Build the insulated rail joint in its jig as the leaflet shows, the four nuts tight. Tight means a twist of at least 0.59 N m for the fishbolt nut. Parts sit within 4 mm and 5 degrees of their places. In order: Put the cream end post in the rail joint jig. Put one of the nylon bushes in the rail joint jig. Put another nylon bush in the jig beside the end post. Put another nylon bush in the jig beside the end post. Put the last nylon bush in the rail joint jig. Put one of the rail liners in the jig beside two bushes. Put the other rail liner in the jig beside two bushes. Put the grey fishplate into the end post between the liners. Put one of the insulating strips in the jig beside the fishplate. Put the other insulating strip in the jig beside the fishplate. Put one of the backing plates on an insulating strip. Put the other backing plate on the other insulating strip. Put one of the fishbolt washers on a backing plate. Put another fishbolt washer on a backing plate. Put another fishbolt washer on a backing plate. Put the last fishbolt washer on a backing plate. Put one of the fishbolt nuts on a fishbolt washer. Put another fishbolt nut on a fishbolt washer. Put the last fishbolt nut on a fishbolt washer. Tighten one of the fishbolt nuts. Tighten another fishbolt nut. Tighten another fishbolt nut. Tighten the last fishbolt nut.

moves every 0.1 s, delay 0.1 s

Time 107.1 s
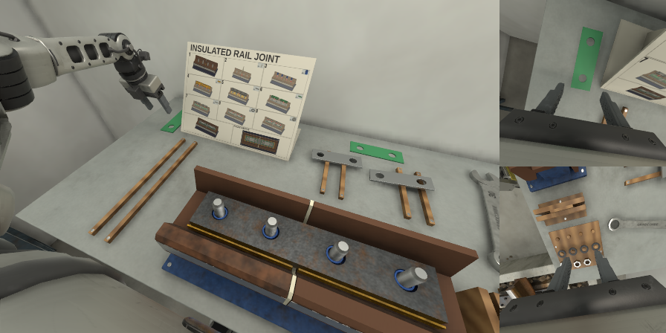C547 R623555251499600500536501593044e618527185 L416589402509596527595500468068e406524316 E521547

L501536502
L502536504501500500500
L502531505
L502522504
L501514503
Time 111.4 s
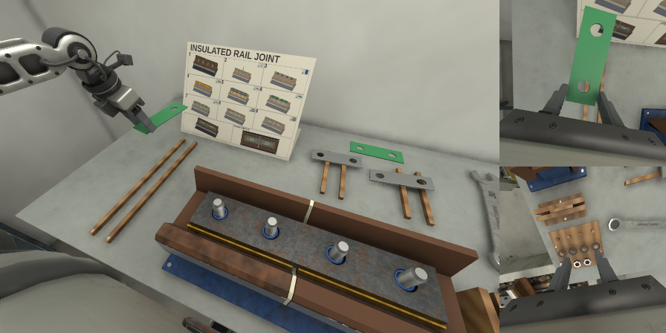C547 R623555251499600500536501593044e618527184 L424577362515595526585500448055e379527286 E521547

L537474471500512500500
L538479470500512500500
L538485470499514499500
L539490471499516499500
Re500501500 L540496469500517500500e506491510
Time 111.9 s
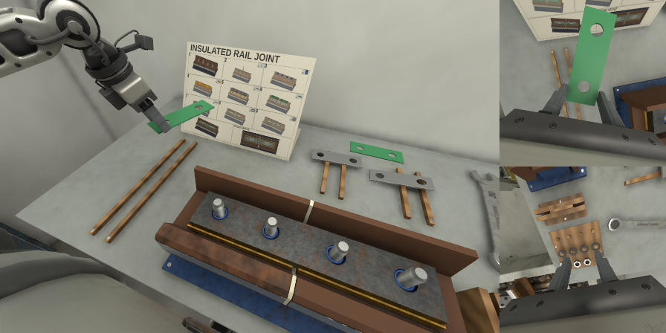C547 R623555251499600500536501593044e618527184 L444565346521595521570500428055e379526287 E521547

L541499467500517500500e509488512
L542499467500516499500
L542500467499516499500
L543500466499516500500
L543500466500516500500
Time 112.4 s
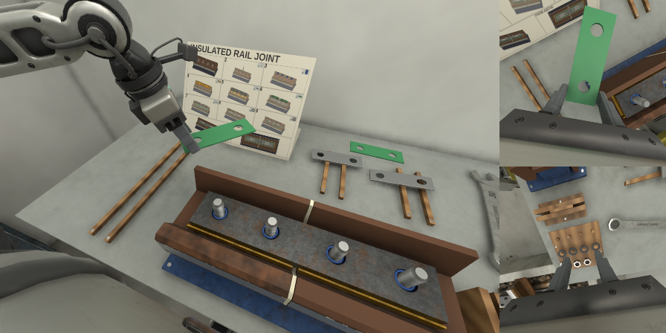C547 R623555251499600500536501593044e618527185 L467564328526596513544500410055e384519294 E521547

L542500466500516499500
L542499466500516499500e530479525
L542500466500516499500e536477525
L542500467500516499500
L542499467499516499500
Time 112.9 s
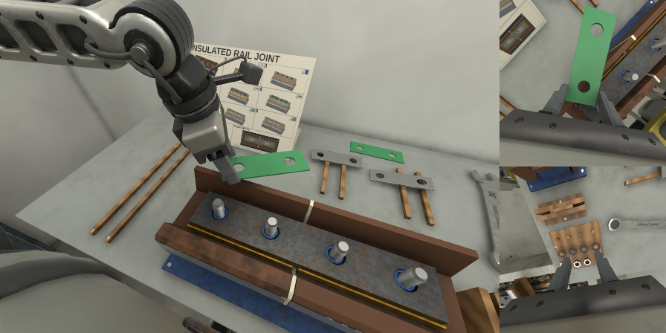C547 R622555251499600500536501593044e618527185 L490564309529596505515501401055e400509309 E521547

L541499467499516499500
L538500470500517499500
L534500473500517500500e544488512
L533500474500515500500
L534501473500512499500
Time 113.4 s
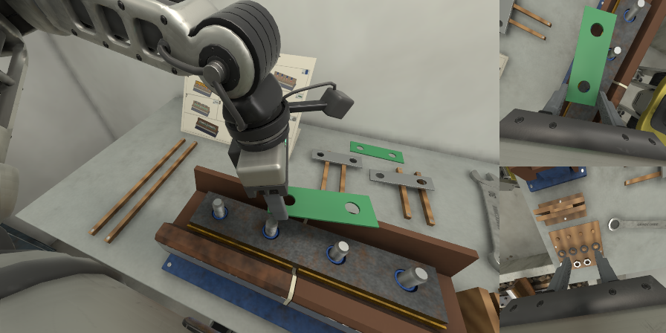C547 R623555251499600500536501593044e618527185 L511564292528596495483500401055e426501319 E521547

L535502472500511499500
L534502473500510499500
L526502479500508499500
L516501487500505500500
L507501494
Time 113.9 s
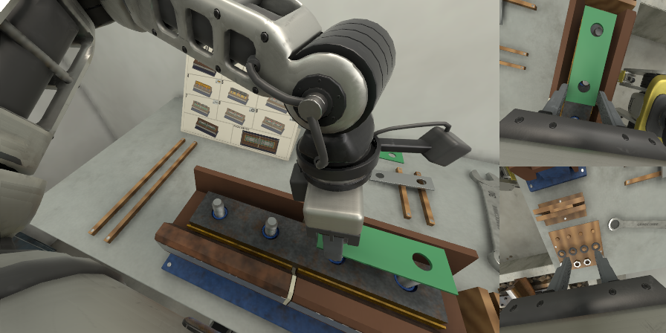C547 R622555251499600500536501593044e618527185 L527565279528596490466501406055e450499321 E521547

L502500499499501499500
hold
L499500500500500500500
hold
L500500500
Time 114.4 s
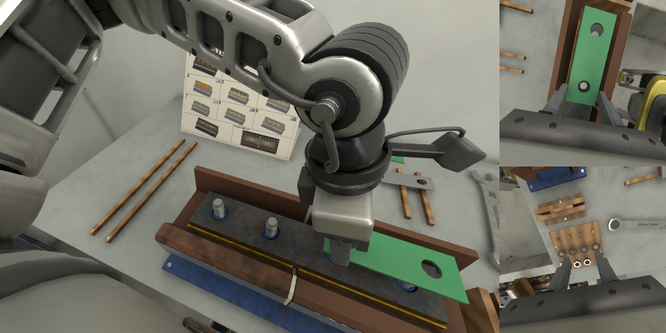C547 R623555251499600500536501593044e618527185 L529565278528595489464500407055e453499321 E521547

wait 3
L500499501
hold
hold
L500500500
hold
L500503500
L499507499
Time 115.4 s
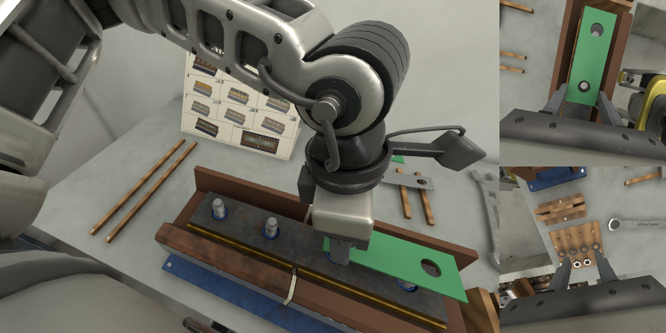C547 R623555251499600500536501593044e618527185 L529565278528596490464500407055e453499321 E521547

L499510498
L500512499e503502501
L500515500e503503501
L500519500
L500518499
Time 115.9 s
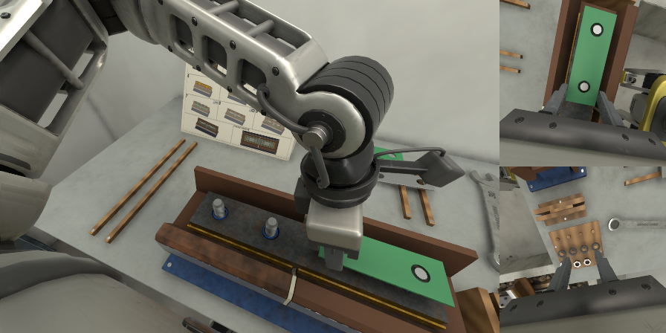C547 R623556251499600500536500593044e618527185 L528571278528596490464500407055e454501322 E521547

L500514500
L500508500
L500504500
L500502500500500500510
L500500500500500500508
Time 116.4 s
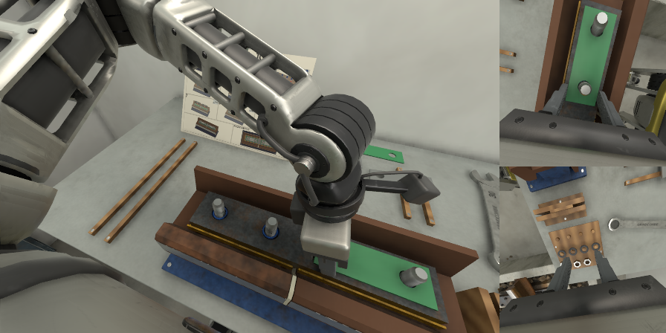C547 R623555251499600500536501593044e618527185 L528578278528596490464500407055e456504322 E521547

hold
hold
hold
hold
L500492500
L500482500
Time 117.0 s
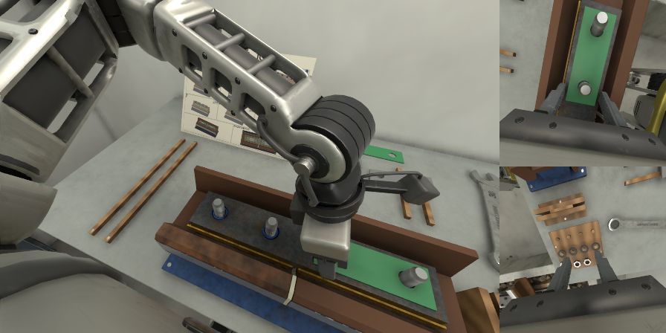C547 R623555251499600500536501593044e618527185 L528577278528596489464500407063e456504322 E521547

L498468501
L494460503
L479467510500500502500
L463480518501500503481e455494498
L453490523501500503500e446501497
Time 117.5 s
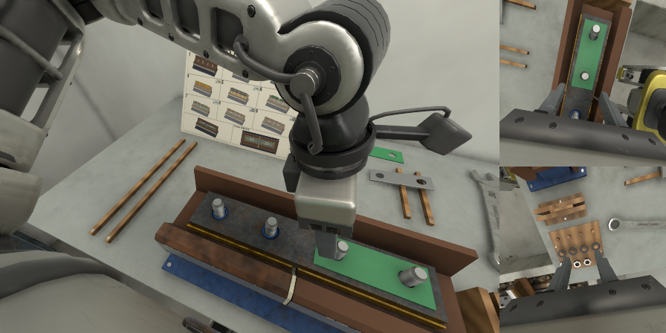C547 R622555251499600500536501593044e618527185 L522561281526596490464500407063e447498321 E521547

L450495523501500504500e444508495
L450498524501500505500e445512491
L450499524502501505500e447514487
L450499524502501504500e447515482
L450498524501500504500
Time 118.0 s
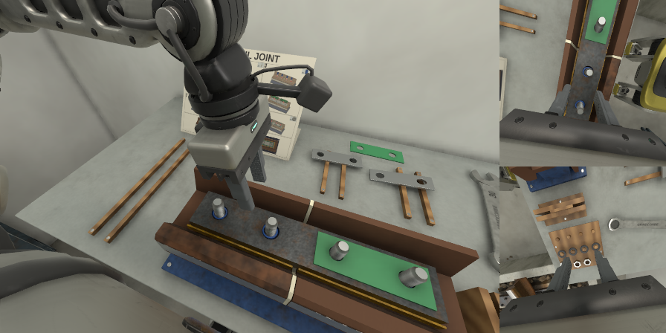C547 R623555251499600500536501593044e618527185 L495558294520598492464500407044e417502317 E521547

L450498524501500504500
L450498524502500505500
L449498524502500505500
L450498525502500504500
L450499525502500504500
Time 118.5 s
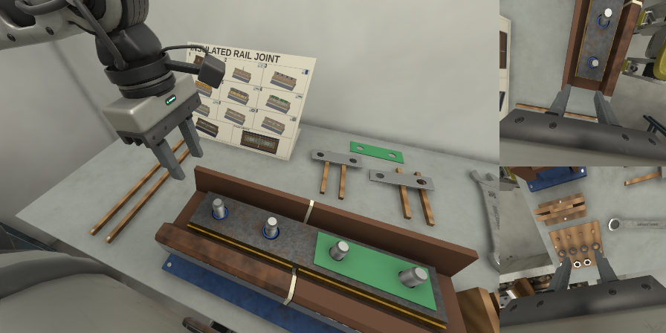C547 R623555251499600500536501593044e618527185 L468557307513599495464500407044e392514302 E521547

L449499525501500505500
L449498525501500505500
L450498525502500505500
L450498525502500505500
L450498525502500505500
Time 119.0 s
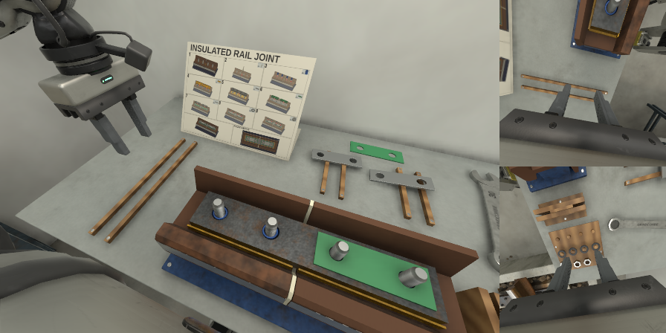C547 R623555251499600500536501593044e618527185 L440556320507600497464500407044e379524287 E521547

L453498523502500504500
L458498521501499504500
L468499516501499503500
L479500511501500502500
L489500506
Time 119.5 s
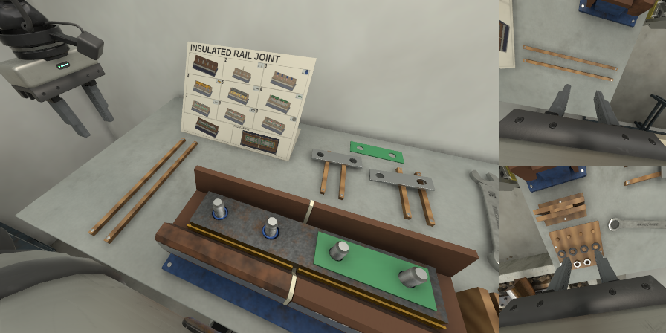C547 R623555251499600500536501593044e618527185 L419555330502600499464500407044e376528279 E521547

hold
hold
L500500500500500501500
hold
hold
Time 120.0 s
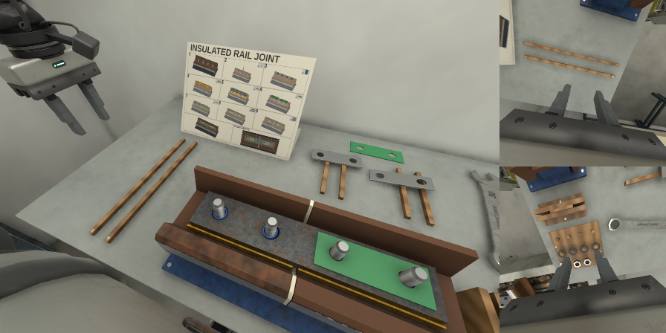C547 R623555251499600500536501593044e618527185 L417555331500600499464500407044e376528279 E521547

B499500506
B497500518
L500500500 B494500531
R499500501 L499500500 B492500542
L499500499 B491500551
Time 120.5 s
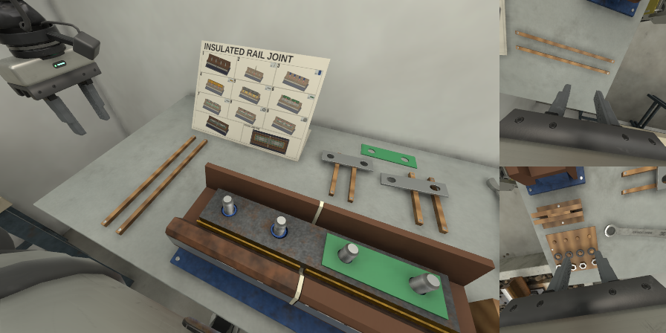C547 R622555251499600500536501593044e618527183 L417555331500600499464499407044e377528281 E521547

B490499560
B488499567
R500500500 B487499572
L499500499 B487499575
L499500500 B487499576
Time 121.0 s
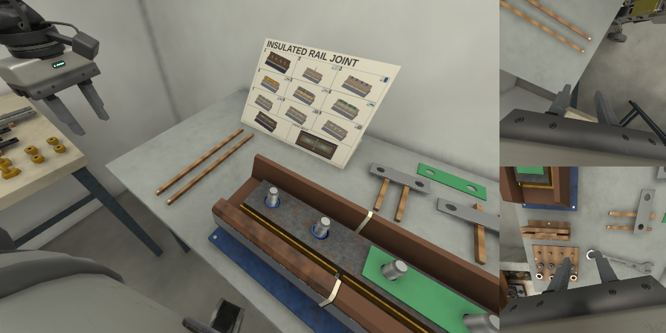C547 R622556252499600500536501593044e618527182 L417555330500600500464500407044e378528283 E521547

B487499574
B487499571
B489499565
B490500557
B492500548
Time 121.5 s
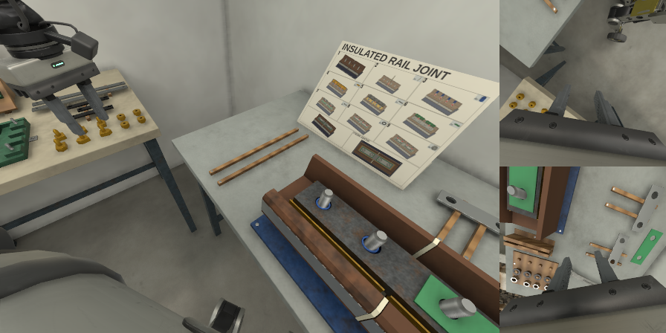C547 R622556252499600500536501593044e618527183 L417555330500600500464500407044e377528282 E521547

L501500500 B493500538
R501500499 B495500526
R501500499 B498500514
R500500499 L501500501 B499500508
B499500513
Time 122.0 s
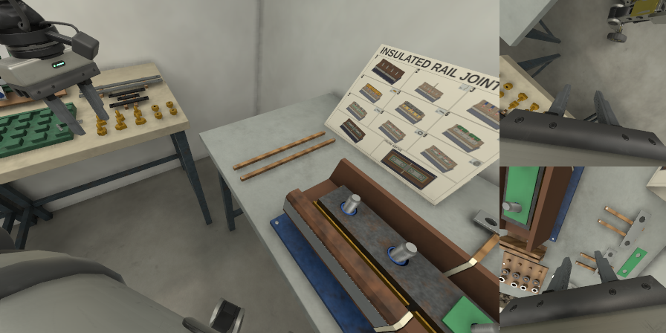C547 R623555251499600500536501593044e618527185 L417555330500600500464500407044e376528279 E521547

B497500527
R500499501 B495499543
L499500499 B494499555
L499500499 B493500564
B493500569
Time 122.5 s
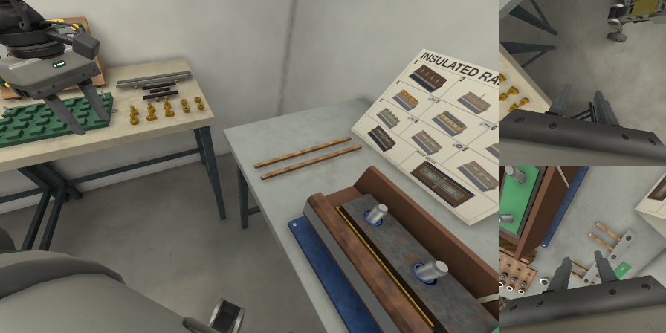C547 R623555252499600500536501593044e617527182 L417555330500600499464499407044e377528282 E521547

R499500501 B493500571
B493499569
L500500500 B493499564
R500500499 B494500556
B495500545
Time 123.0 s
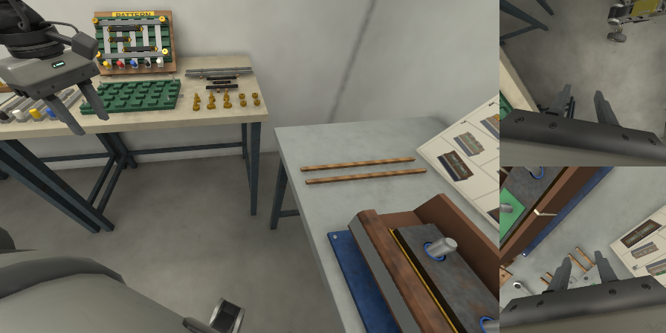C547 R622555252499600500536501593044e618527183 L417555330500600500464500407044e377528282 E521547

B496500532
R501500499 L501500500 B498500517
R501500498 L502500501
hold
hold
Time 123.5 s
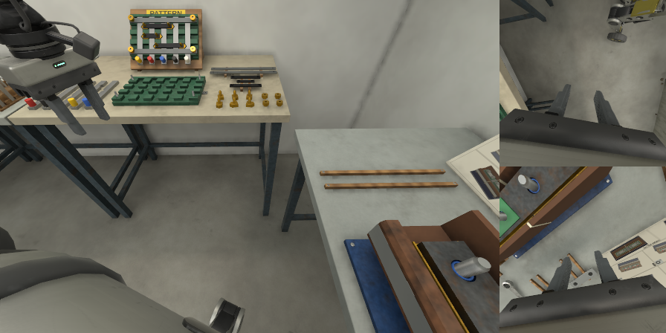C547 R623555251499600500536501593044e618527185 L417555331500600500464500407044e376528279 E521547

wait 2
E499500
E487500
E464500
E434500
E404500
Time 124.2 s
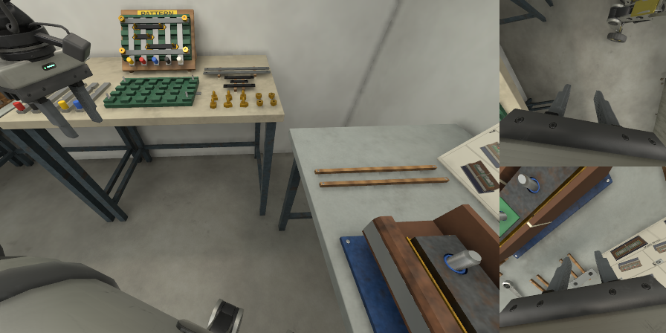C547 R621555258499600500531501595044e620527191 L412555326500600499469499405044e373528273 E518547

E377500
E357500
E344500
E339500
E343500
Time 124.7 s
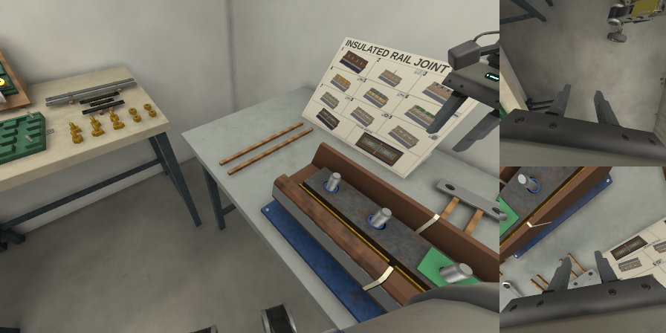C547 R579555328499600499467501594044e619527275 L371555255500600500533499406044e373528189 E481547

E355500
E374500
E400500
E432500
hold
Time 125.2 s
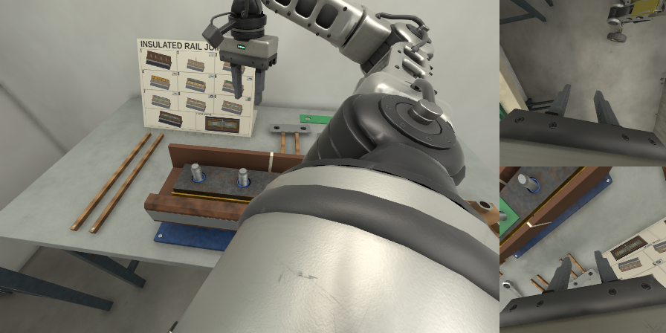C547 R488555358500600499411501545044e554527347 L388555162501600500589499455044e435528115 E437547

hold
hold
hold
hold
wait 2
R505504506500503500540
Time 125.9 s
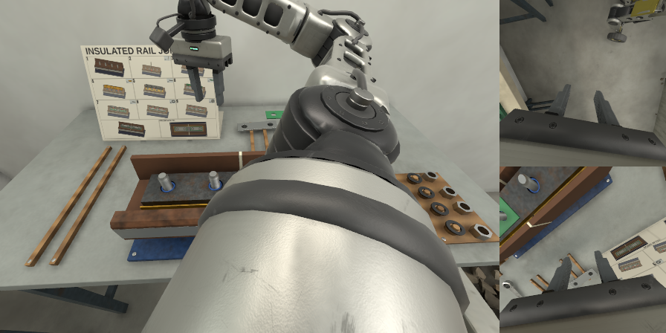C547 R472555356500600499406501533044e539527353 L398555148501600500594499466044e451528108 E430547

R511508513500506500540
R518514521500510500540
R524519529500514500522
R528522534500517500500
R530523536501518500500
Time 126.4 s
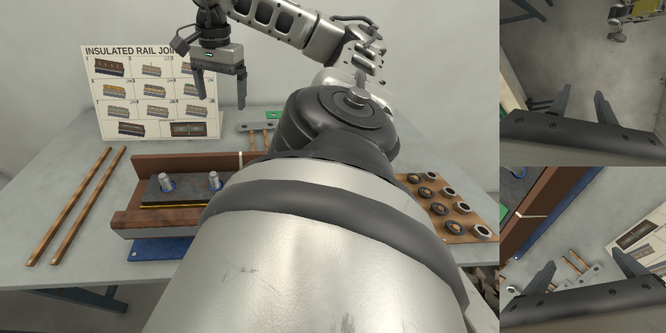C547 R479561365500600499412501547106e546529350 L398555148501600500594499466044e451528108 E430547

R531523537501518500500e517505489
R531523537500518500500e512506492
R530523537500519500500
R530524537501519500500
R531524537501518499500
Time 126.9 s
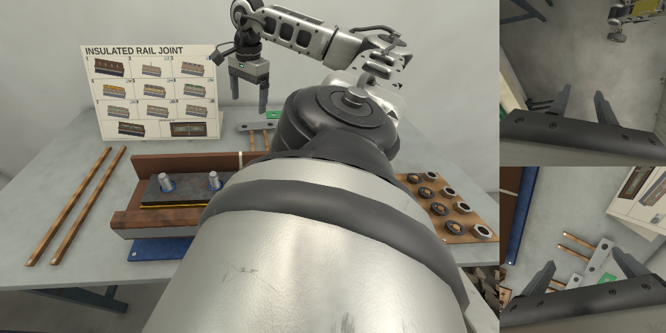C547 R496574385500600499433501575106e554531345 L398555148501600500594500466044e451528108 E430547

R531523537501518499500
R530523537501518500500
R530523537501518500500e491502506
R530524537501518500500
R529523537501518500500
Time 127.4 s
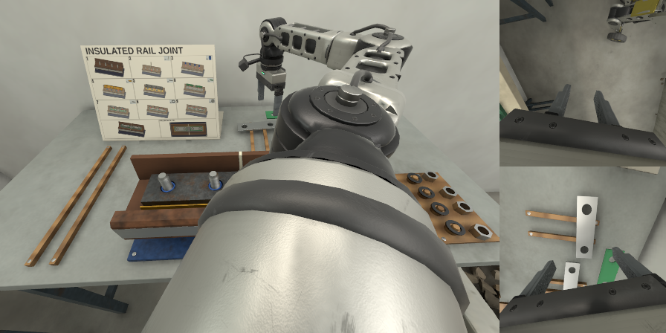C547 R513587406500600499463501593106e553530346 L398555148501600500594500466044e450528108 E430547

R527522534500517500500
R523520530500515500500
R517514523501511500500
R511508516501507500500
R505504508
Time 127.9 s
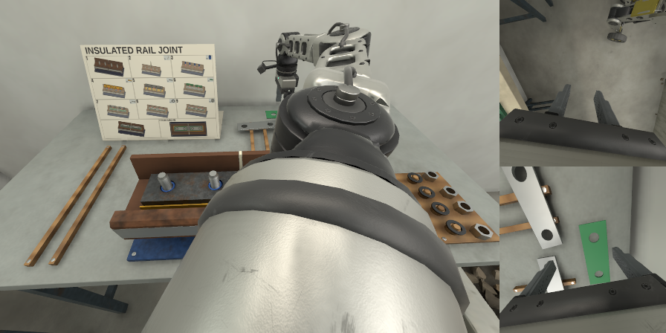C547 R527598422500600499492501600106e540530353 L398554148501600500594500466044e450528108 E430547

R500501503501501500500
hold
hold
hold
hold
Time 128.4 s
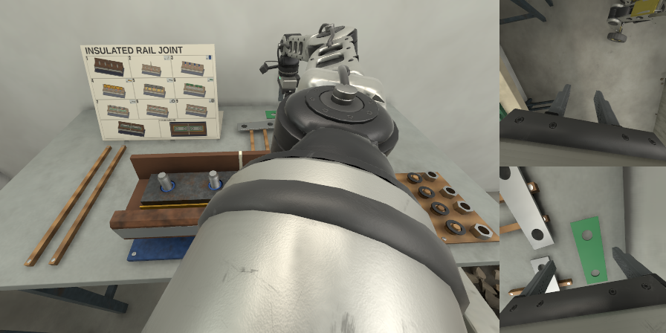C547 R528599425500600500495500600106e536530354 L398554148501600500594500466044e450528108 E430547

R500506500e492495502 Le502495499
R500512500e489496504
R499517500e487502504
R500520500e487508503
R499516501
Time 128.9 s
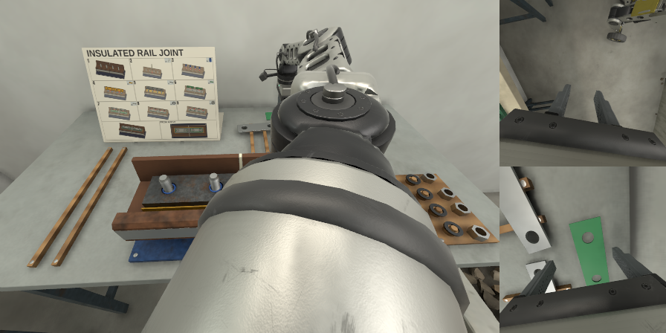C547 R528606425500600500495500600106e532531355 L398556149501600500594499466044e451528108 E430547

R500511500
R500506500
R500503500
hold
hold
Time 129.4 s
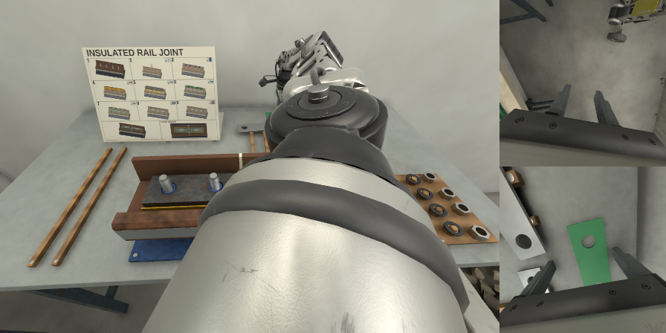C547 R528611425500600500495500600106e529533356 L398556148501600500594499466044e451528108 E430547

R500500500499500500460
R500500500499500500460
R500500500500499500460
R500500499500500500460
R500500500500500500490
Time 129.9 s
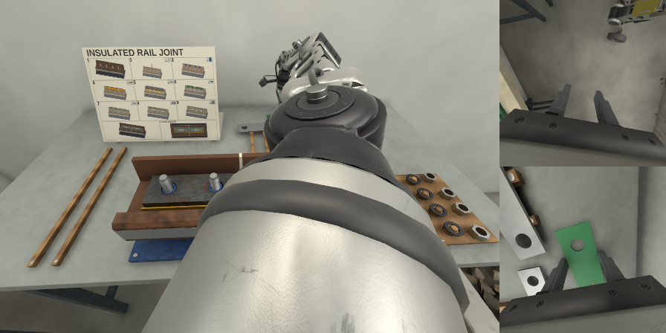C547 R528611425500600500494500600056e528534356 L398556148501600500594499466044e451528108 E430547

R499500500500500500490
R499500500500500500490
R500500500
hold
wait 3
R500491500
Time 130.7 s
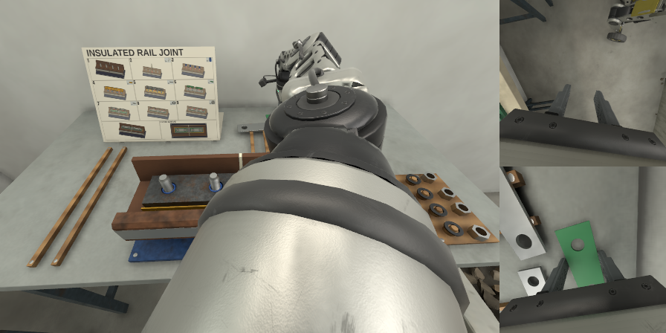C547 R528611425500600500495500600056e528534356 L398556148501600500594499466044e451528108 E430547

R500482499
R497474493
R493468488
R488469481500500500500
R483476472
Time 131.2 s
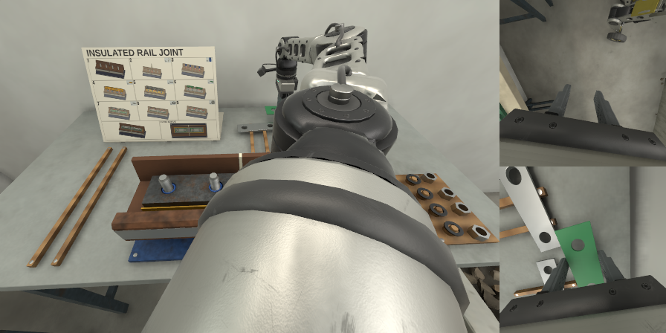C547 R526598421499600500495500600056e540530353 L398556148501600500594499466044e451528108 E430547

R479481464
R476482459
R473483456
R472484455
R473484454
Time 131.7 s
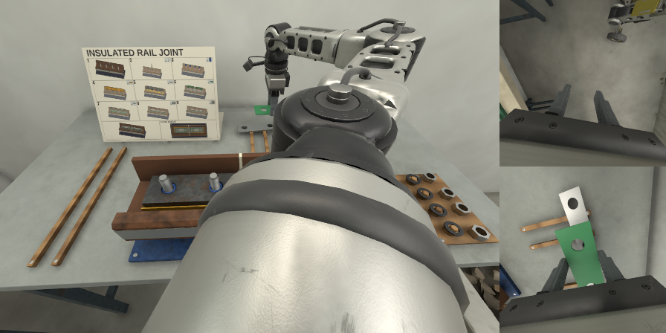C547 R513588400500600501495499600056e556528344 L398556148501600500594499466044e451528108 E430547

R473484454499500500500
R472485455e506500495
R472485455e501502499
R472484455e499501501
R472484454e495500504
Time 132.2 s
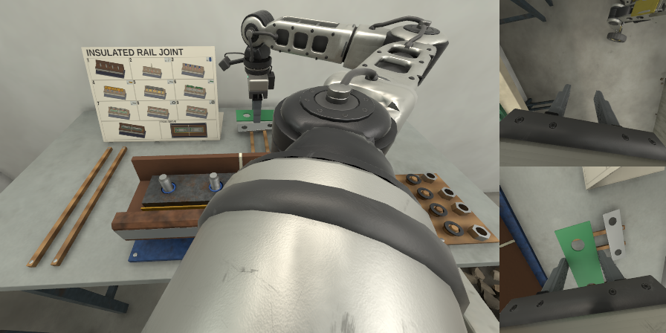C547 R499578376500600501495499600056e562526340 L398556148501600500594499466044e451529108 E430547

R472485454e492501507
R472484455e488501510
R472484455e482501514
R472486454e477501516
R472489454
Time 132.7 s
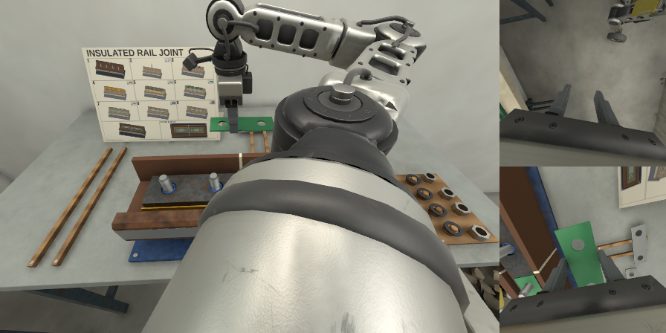C547 R484569351500600501495499600056e556527344 L398556149500600500594500466044e451529108 E430547

R472493454
R472496454
R472499453
R473502454
R474504458
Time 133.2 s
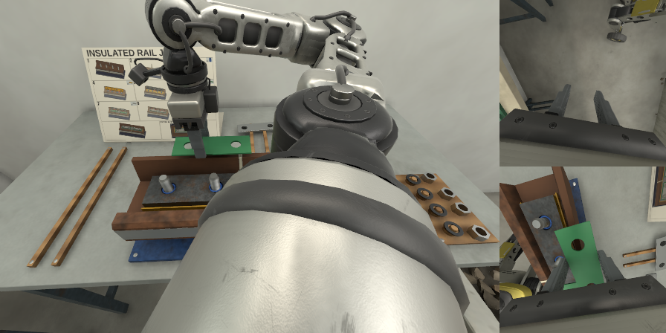C547 R469566326500600500495500600056e536526354 L398556148501600500594499466044e451529108 E430547

R478503464
R484502474
R491502485500500500500
R496501494
hold
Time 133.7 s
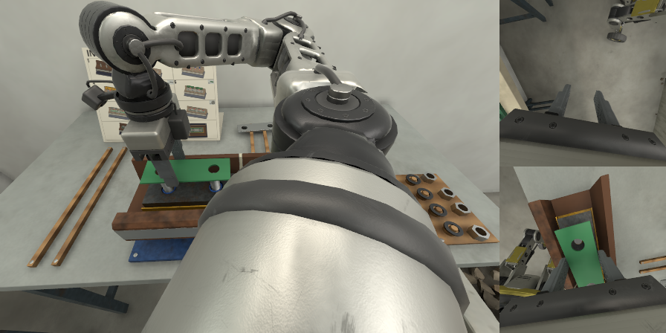C547 R460568311500600500495500600056e514527358 L398556148501600500594499466044e451529108 E430547

R500500500
hold
R500500500500501499500
R500501500499502498500
R500503500498503497500
R499505500499503497500
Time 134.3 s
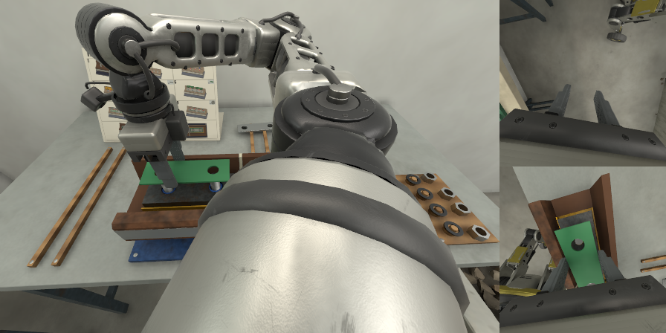C547 R460568311502600499497501600056e513527358 L398556148501600500594499466044e451529108 E430547

R499506500499502498500
R500509500500501499500
R501513501
R500517500
R500518500
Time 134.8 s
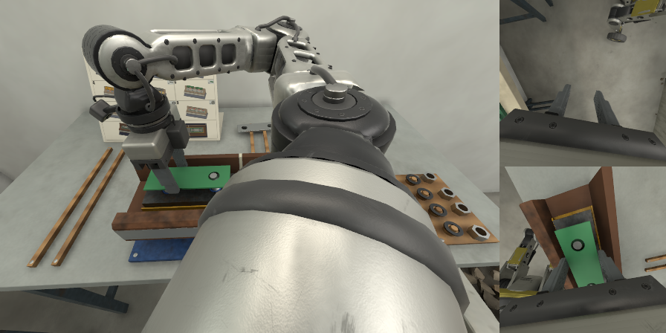C547 R460574311505600498500502600056e512529358 L398556148501600500594499466044e451529108 E430547

R500516500
R500511500
R500505500
R500502500500500500510
hold
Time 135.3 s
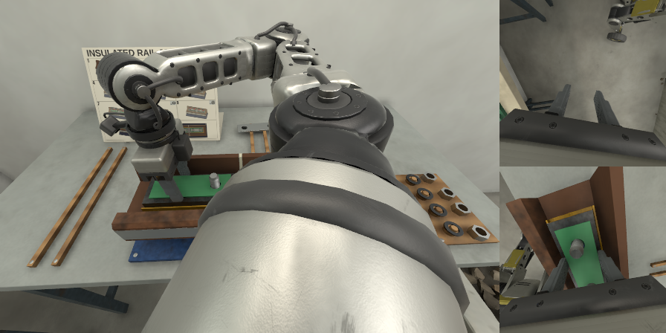C547 R460580311505600498500502600056e513531358 L398556148501600500594499466044e451529108 E430547

hold
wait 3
R500492500
R500482500e499492501
R500469501e498489501
R501461503500499500500e499488499
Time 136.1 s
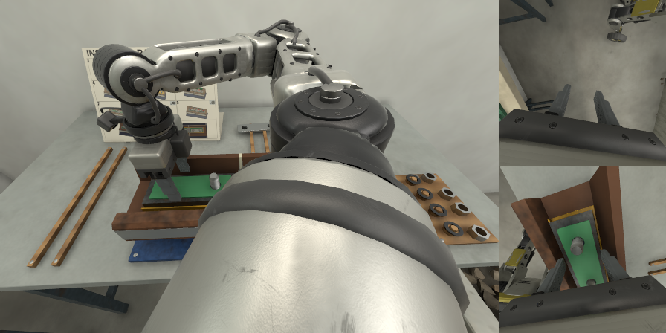C547 R460576311505600498500502600066e513529358 L398556148501600500594500466044e451529108 E430547

R503467509500495500500
R504477515500490500500
R505487518499485500500
R505493519499483501500
R506497521500482501500
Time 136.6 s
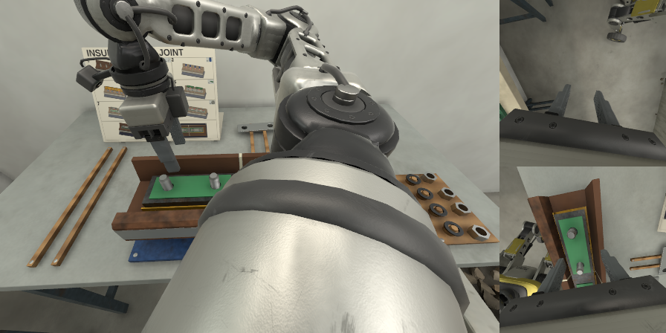C547 R462561317505600498485502599066e516525358 L398556148501600500594499466044e451528108 E430547

R506497522500482501500
R506497523500482501500
R506497523500482501500
R507497522500482500500
R507497522500482500500
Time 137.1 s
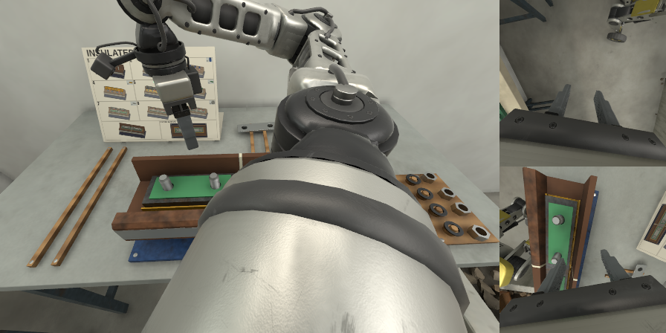C547 R465559329503600499453502588066e527526357 L398556148501600500594500466044e451529108 E430547

R506497523500482501500
R506497523500481501500
R506497522500481501500
R506497523500482501500
R506497523500482501500
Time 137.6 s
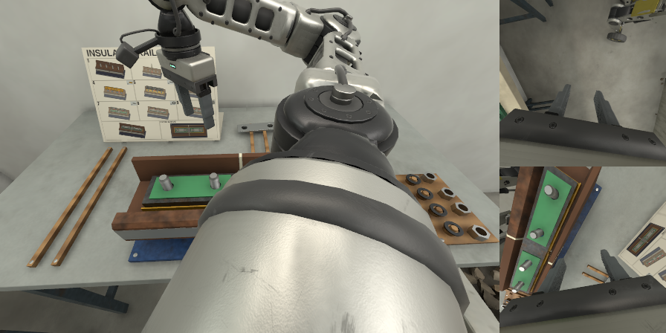C547 R468558342502600499426502567066e534526355 L398556148501600500594500466044e451529108 E430547

R506497522500482501500
R506497521500483501500
R506498519501485501500
R504499514501489500500
R502499508500493500500
